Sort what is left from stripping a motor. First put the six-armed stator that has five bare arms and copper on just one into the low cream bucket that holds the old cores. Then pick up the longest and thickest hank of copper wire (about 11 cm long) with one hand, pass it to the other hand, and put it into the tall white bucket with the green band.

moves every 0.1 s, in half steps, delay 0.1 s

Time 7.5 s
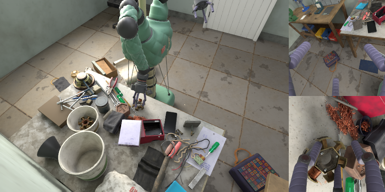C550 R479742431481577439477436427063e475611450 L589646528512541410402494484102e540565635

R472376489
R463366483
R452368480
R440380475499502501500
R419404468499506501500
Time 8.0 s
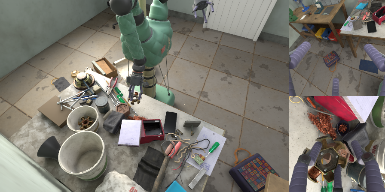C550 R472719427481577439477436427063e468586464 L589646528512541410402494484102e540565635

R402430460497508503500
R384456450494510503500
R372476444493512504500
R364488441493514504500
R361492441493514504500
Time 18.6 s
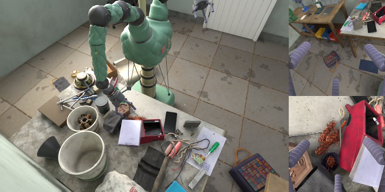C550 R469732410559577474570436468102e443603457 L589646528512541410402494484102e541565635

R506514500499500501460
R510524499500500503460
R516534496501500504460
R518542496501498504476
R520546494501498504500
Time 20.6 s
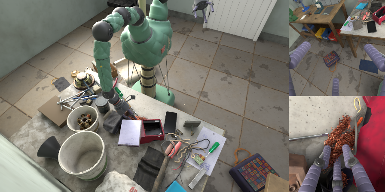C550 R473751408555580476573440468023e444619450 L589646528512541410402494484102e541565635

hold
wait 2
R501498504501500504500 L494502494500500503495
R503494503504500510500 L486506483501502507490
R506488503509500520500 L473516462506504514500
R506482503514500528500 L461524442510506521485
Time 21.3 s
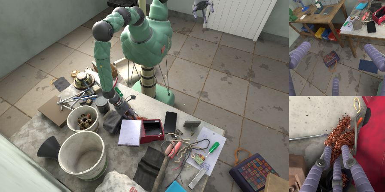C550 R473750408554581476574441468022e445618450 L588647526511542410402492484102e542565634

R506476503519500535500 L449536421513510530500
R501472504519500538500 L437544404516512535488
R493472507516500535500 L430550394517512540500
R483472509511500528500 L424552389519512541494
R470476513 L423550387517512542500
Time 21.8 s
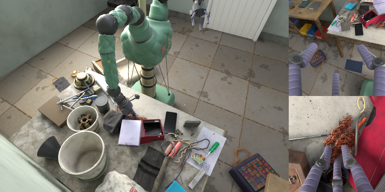C550 R474747408538591485584459463022e452610450 L580654512498550413404476488082e553564623

R465476516 L423550387517512542495
R463468517501500504500 L423550387517512542500
R472458517 L423552387517512542495
R486440520 L423552387517514542500
R502424524499500499500 L423550387517514542494
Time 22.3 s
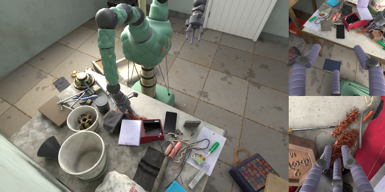C550 R468742411530594487587467462022e451604453 L566664490477556421413452491067e564567598

R519414532499496493500 L424550389519514544500
R533410538500494486500 L424550389519512544495
R543416542500488475500 L424550389519512544500
R547424544500486466500 L423550387517512542496
R548434542500482458500 L423548387517512542500
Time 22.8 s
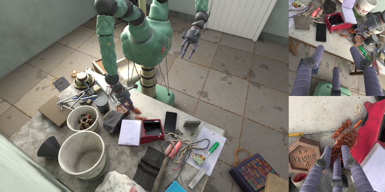C550 R472726417537592488585461465022e452590461 L550675465453556432431428490054e570580565

R550440541500480452500 L426548390517512542500
R553442541500478449500 L432542399514512540500
R558442541500478449500 L442538411513510535500
R570436538498478451500 L456528434510508527500
R584428538498478451500 L469518455507504518500
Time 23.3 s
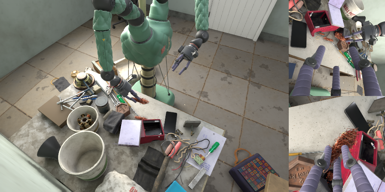C550 R482716424564577495574437476022e449589463 L537684445434548442450414486052e568597544

R602420536500478452500 L483508475503502511500
R615414535498480453500
R616416530498482456500 L497498497500500503500
R606422526500484460500
R584438521500488469500
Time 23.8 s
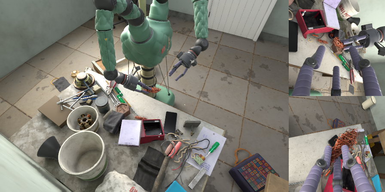C550 R499703430582557503557419484022e452587463 L534686440430545444456412485052e567602541

R559454517500490477500
R534472511
hold
L499496504
hold
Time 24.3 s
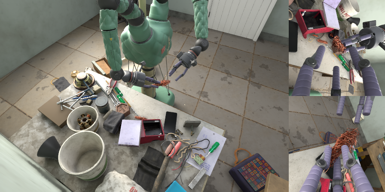C550 R511695432589544509545412487022e456587462 L534686440430545444456412485052e567602541

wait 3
L499496504
L499494504
hold
L499494504
hold
hold
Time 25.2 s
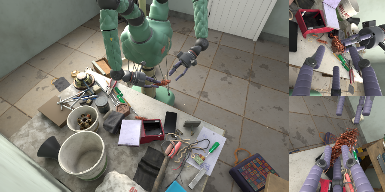C550 R511695432589544509545412487022e456587462 L534686440430545444456412485052e567601541

L494500500
L489504494
L479512487
L470518479499500501500
L462524473
L457526469
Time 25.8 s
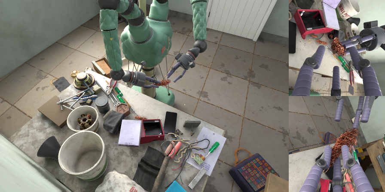C550 R511695432589544509545412487022e456587462 L530688437430544444456411485052e565604538

L457526469
L462520473
L469514480
L479508487
hold
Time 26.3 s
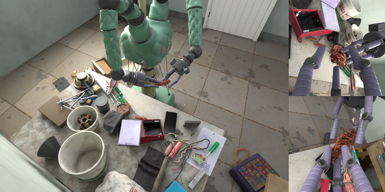C550 R511695432589544509545412487022e456587462 L524693432430544444456411485052e561609533

L493500499
hold
L497498503500500500460
L499498504500500500460
L500496503500500500460
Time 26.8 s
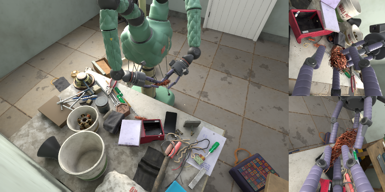C550 R511695432589544509545412487022e456587462 L523693431430544444456411485052e560610533

L500496503500500500460
L500496503500500500461
hold
hold
hold
hold
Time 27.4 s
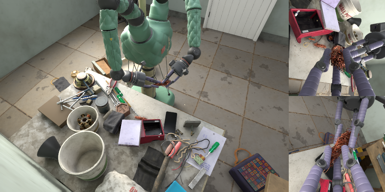C550 R511694432590544509545411487022e455587462 L523694431430544444456411485027e560610533

hold
R499496504500500500519
R500496506
hold
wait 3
R496494501 L504494504
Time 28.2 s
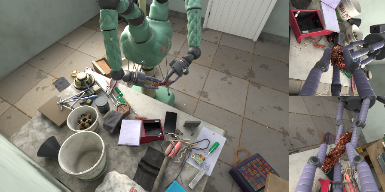C550 R511694432589544509545411487041e455587462 L523693431430544444456411485027e560610533

R486490500 L513490504
R470482499 L523482503499500499500
R452474495499504501500 L528474500497502497500
R441472489500510503500 L523466497496502493500
R438476481503522506500 L507462496491504489500
R439484473504532507500 L490460496490506484500
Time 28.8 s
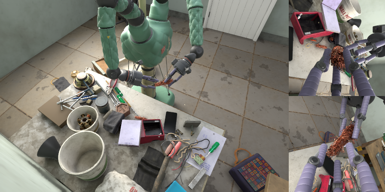C550 R505691431589544506545412486041e453584465 L527690431430545444455412486027e562608534

R442492465506542508500 L475462497489506483500
R446496461506548508500 L466462497487508482500
R447498456507552510500 L462462496487508482500
R449498458507554510500 L462460496487508482500
R449498458506554511500 L460460495487508482500
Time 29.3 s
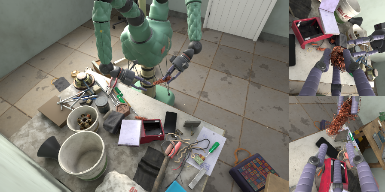C550 R495690424586549486544415472041e450581469 L523684430433548443446416494027e558603535

R447498459506554511500 L462462496487506482500
R446500458506554511500 L462462496486506480500
R445500459506554511500 L462462496486506480500
R446500458506554511500 L460460495484508482500
R446500461507554510500 L460460495487508482500
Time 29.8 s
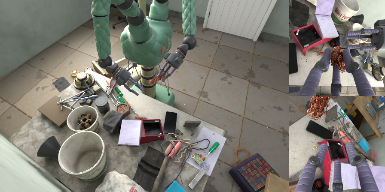C550 R485691416573555460536419454041e450576474 L516678428437551442435424503027e552597536

R446498461507554510500 L460460495487508482500
R446498461509554511500 L462460496487508482500
R446498461507552513500 L462460496486508480500
R446498461507552513500 L462462496486508480500
R445498462506554511500 L462462496486506480500
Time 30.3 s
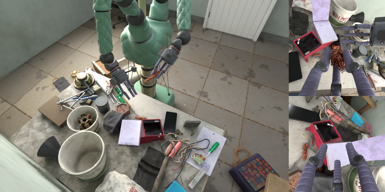C550 R475691407551562441523424439041e452573478 L509671426440554441427433513027e546592538

R443498461506554511500 L462462496487506482500
R445500462506554511500e511494494 L462462496487508482500
R443498461506554511500 L462462496487508482500
R445498462507554510500 L460460495486508483500
R443500464507554510500 L460460495486508483500
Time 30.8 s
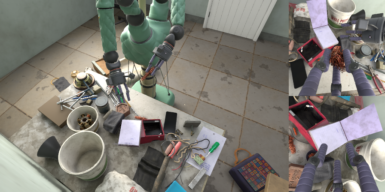C550 R464692398521568430504428431041e455571478 L501664425444556439420445523027e539587539

R442498462506554508500 L462460496486508480500
R438498461506552503503 L462460496486506480500
R429498452504552496500 L462462496486506480500
R420498444503550486505 L462462496487506482500
R412498435500550480500 L462462496487508482500
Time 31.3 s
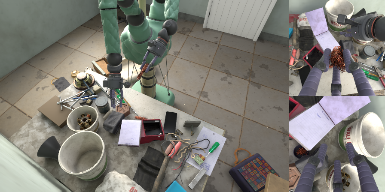C550 R452692390495571430482431430041e457573475 L494657423448557436415458531027e533583541

R406498430498548476508 L467466496490506484500
R405498428497548475500 L475472497491506489500
R405498428496548473500 L483480500493504493500
R405498428496548473500 L490488501496502496500
R411498434496546476503
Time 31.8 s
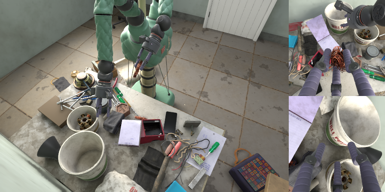C550 R437693377486573433453435440049e454578470 L489652422451558435413467536027e530582542

R418498441496540479500
R426498447496534482500 L499496504
R423500444496526484500
R413506437497516486500
R399512426497504489500
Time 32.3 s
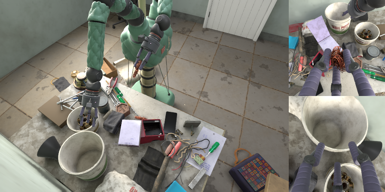C550 R420693364479574436430443457052e449588463 L488652422451558434413468537027e530582542

R386518419497492494500
R382520414497484497500
R382520414494478500500
R395516424496480501500
R416512442496482501500
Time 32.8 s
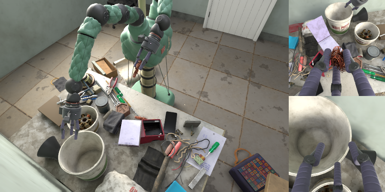C550 R399698347486574434430445454052e438609455 L488652422451558434413468537027e530581542

R445506462
hold
hold
hold
hold
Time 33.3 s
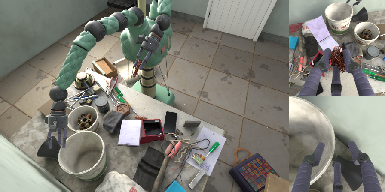C550 R390699341490573432433445450052e434619453 L488652422451558434413468537027e530581542

hold
R499498504
hold
R500500506500500500490
R499506507
R500516508
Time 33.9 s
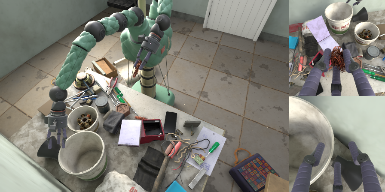C550 R390700341490573432433444450052e434619453 L488652422451558435413468537027e530581542

R501530510
R503542508
R503554508
R504556507
R504552507
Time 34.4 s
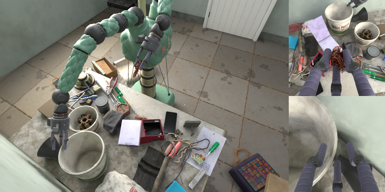C550 R390707341490573433433444450042e434623453 L488652422451558434413468537027e530581542

R503542506
R501528504
R503516503499500499460
R504508504499500499460
R504502504499500499460
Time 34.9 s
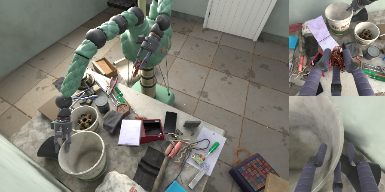C550 R391715341490573432433445450042e434629452 L488652422451558434413468537027e530581542

hold
R500496506500500500460
R500494506
hold
hold
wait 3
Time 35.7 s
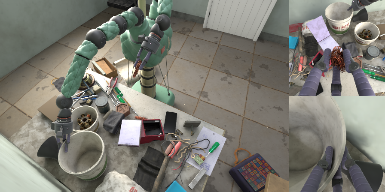C550 R391715341490573432433445450017e434629451 L488652422451558435413468537027e530581542

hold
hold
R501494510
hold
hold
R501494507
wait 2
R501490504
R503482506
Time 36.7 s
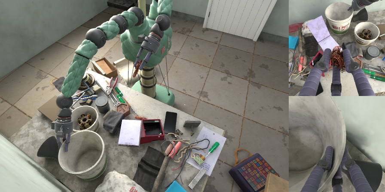C550 R391715342490573432433444450017e434628452 L488652422451558435413468537027e530581542

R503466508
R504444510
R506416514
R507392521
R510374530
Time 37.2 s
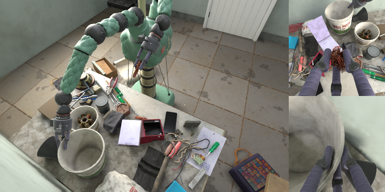C550 R392705343489573432434444450023e435619453 L488652422451558435413468537027e530581542

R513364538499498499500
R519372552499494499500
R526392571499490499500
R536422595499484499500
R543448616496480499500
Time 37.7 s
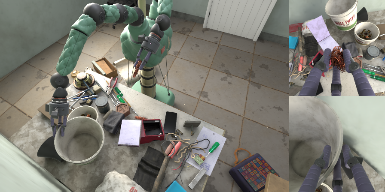C550 R395685350491572432435443449026e437601460 L488652422451558435413468537027e530581542

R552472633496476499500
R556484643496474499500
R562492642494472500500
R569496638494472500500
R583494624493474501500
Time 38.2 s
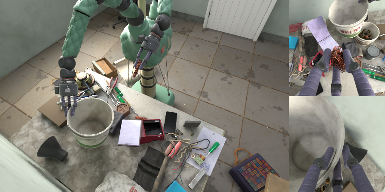C550 R406680377502570429445441441021e442580476 L488652422451558435413468537027e530582542

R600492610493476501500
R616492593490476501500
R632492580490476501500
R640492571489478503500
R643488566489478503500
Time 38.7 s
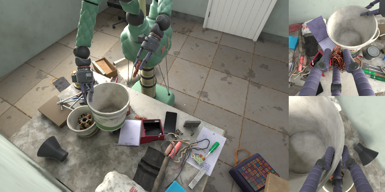C550 R427680394511566426456436437020e450571487 L488652422451558435413468537027e530582542

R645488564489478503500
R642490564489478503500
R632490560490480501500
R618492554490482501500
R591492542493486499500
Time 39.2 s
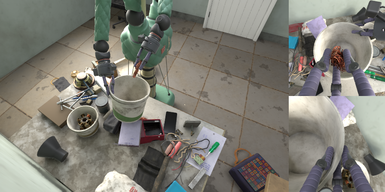C550 R453678405519561423467430437019e458567496 L488652422451558435413468537027e530582542

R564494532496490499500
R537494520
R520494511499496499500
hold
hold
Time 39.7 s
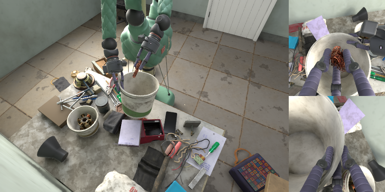C550 R461678409522560423470429436019e460566499 L488652422451558435413468537027e529582542

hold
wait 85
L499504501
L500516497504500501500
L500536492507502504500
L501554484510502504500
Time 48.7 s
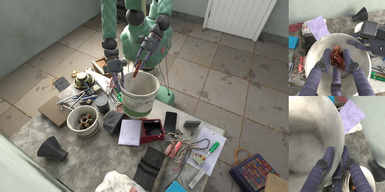C550 R461678409522560423470429436019e460566499 L488653421451558435413468537027e530583540

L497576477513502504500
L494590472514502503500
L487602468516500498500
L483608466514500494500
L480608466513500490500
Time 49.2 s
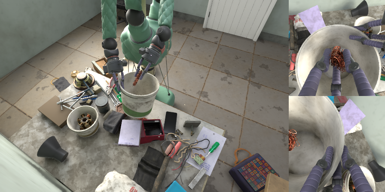C550 R461678409522560423470429436019e460566499 L487669416449563441414463535027e528596531

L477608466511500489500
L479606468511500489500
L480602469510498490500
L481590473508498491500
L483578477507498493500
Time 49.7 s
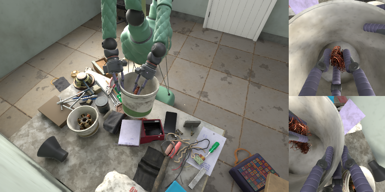C550 R461678409522560423470429436019e460566499 L484688409453570447412466532027e523612523

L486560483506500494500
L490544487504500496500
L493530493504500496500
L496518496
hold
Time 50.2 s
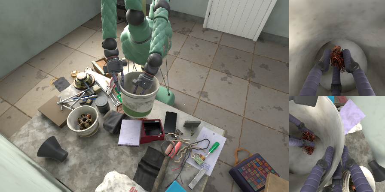C550 R461678409522560423470429436019e460566499 L481701405456575450410468530027e519628518

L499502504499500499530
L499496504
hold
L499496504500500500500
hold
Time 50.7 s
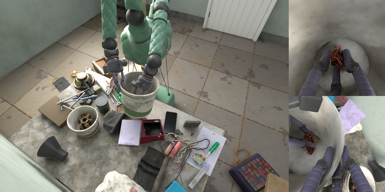C550 R461678409522560423470429436019e460566499 L481702405457575450410469530037e519629518

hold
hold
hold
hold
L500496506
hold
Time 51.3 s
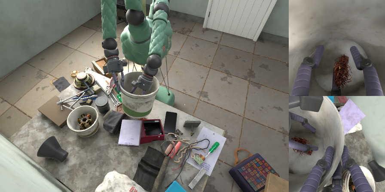C550 R461678409522560423471429436019e460566499 L481702405457575450410468530057e519629518

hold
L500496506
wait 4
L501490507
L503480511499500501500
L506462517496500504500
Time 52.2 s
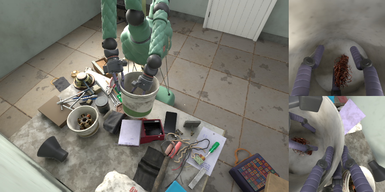C550 R461678409522560423471429436019e460566499 L481702405457575450410468530057e519628519

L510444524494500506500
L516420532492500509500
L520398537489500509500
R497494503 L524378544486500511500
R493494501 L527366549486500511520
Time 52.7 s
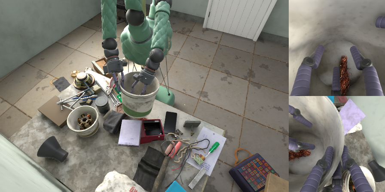C550 R461678409522560423471429436019e460566499 L483692408454571447411466531057e522615522

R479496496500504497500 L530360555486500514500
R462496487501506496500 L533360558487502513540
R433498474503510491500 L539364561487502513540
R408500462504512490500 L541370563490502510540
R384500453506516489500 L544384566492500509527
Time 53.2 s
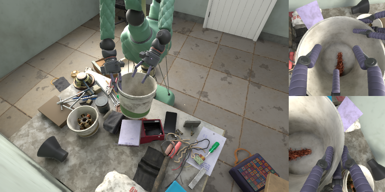C550 R455678406521560423467430437018e458567496 L490664419448561440415462535084e531589536

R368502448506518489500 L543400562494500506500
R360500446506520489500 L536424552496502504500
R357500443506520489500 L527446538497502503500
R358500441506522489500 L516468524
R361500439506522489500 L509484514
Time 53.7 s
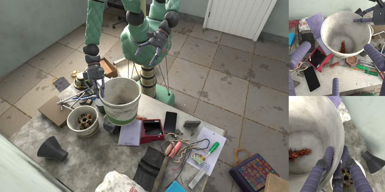C550 R433679396517562423457434438018e451571488 L496649428446557438416460537102e536579546

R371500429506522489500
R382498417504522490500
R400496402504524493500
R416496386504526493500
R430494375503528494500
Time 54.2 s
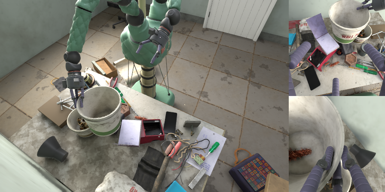C550 R407681380509565424444440442018e440582476 L497647429446557438416460537102e537577548

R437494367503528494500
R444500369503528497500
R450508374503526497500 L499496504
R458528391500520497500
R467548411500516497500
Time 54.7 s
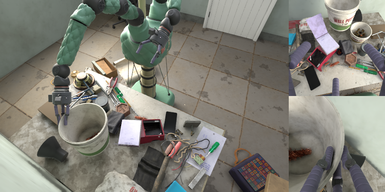C550 R397682357498567426435443450018e437593466 L497647429446557438416460537102e537577548

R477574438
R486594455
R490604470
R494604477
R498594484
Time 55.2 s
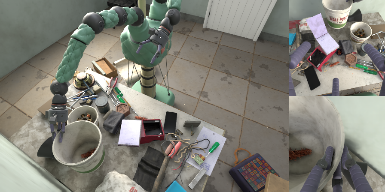C550 R391696344493568427431443454018e434613456 L497647429446557438416460537102e537577548

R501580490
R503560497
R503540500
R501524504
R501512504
